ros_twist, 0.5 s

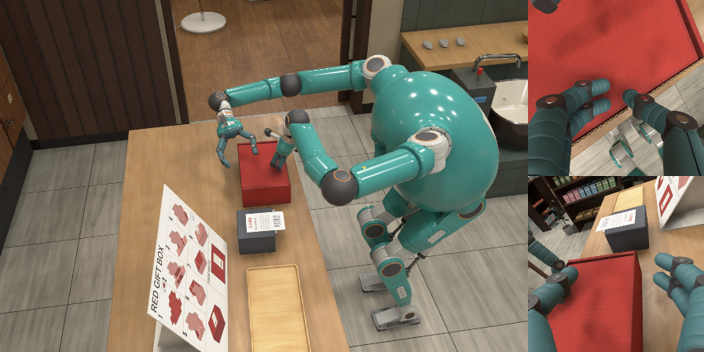R 617 0 139, -21 91 -36, 96 12 -27, 83, tips 0 -51 146, 12 49 147, -12 49 147. L 487 -3 99, 19 -35 -92, -58 -80 18, 12, tips 0 16 146, 12 -15 147, -12 -13 145. Base. Camera 680 1357 1218, -8 -75 -65, -99 13 -4

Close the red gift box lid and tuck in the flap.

right_twist: {linear: {x: -0.004, y: -0.010, z: 0.007}, angular: {x: 0.00, y: 0.00, z: 0.00}}
right_gripper: {position: 0.076}
right_thumb: {thumb_x: 0.000, thumb_y: 0.011, thumb_z: 0.000}
right_index: {index_x: 0.000, index_y: -0.009, index_z: 0.000}
right_middle: {middle_x: 0.000, middle_y: -0.008, middle_z: 0.001}
left_twist: {linear: {x: 0.001, y: 0.002, z: 0.011}, angular: {x: 0.00, y: 0.00, z: 0.00}}
left_gripper: {position: 0.016}
left_thumb: {thumb_x: 0.000, thumb_y: 0.000, thumb_z: 0.000}
left_index: {index_x: 0.000, index_y: 0.000, index_z: 0.000}
left_middle: {middle_x: 0.000, middle_y: -0.009, middle_z: 0.004}
cmd_vel: {linear: {x: 0.000, y: 0.000}, angular: {z: 0.000}}
